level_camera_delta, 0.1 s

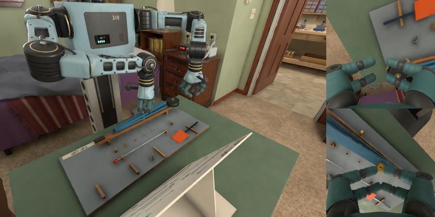R -61 408 603, -1 100 -2, 12 2 99, 9, tips 19 -13 110, 19 13 109, -19 7 108, -19 -6 108. L 148 376 701, 0 100 0, -90 0 -43, 18, tips 19 17 109, 19 -17 109, -19 -17 109, -19 17 109. Base. Camera 1274, 2 54 84, 100 -3 0

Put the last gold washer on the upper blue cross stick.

R500505501499500500491t500503497i500496497m500498499r500502499 L500500500500500500499t500500500i500500500m500500501r500501501 B500500500
